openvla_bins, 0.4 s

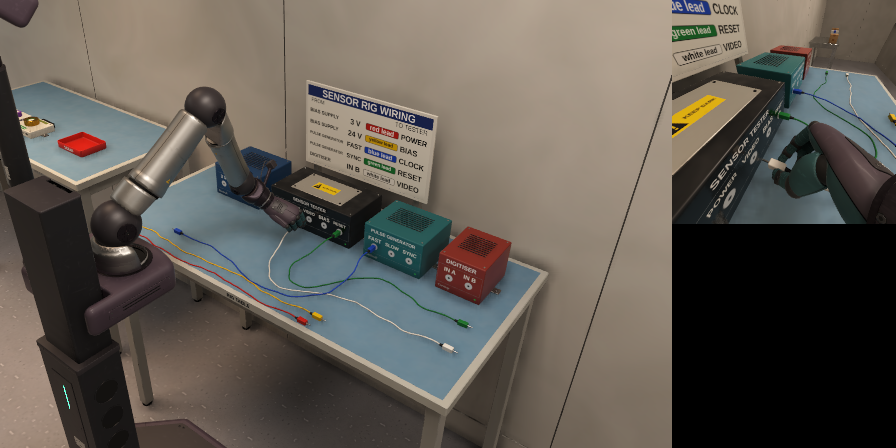R -117 -2 1921, 29 47 83, 83 32 -46, 2, tips 16 35 124, 16 59 125, 7 45 64, -10 42 56, -22 41 51. Base. Camera 1077, 3 -85 -53

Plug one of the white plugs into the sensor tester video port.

129 128 129 128 126 127 0 128 128 128 128 128 128 128 128 128 128 128 128 128 128 128 128 128 128
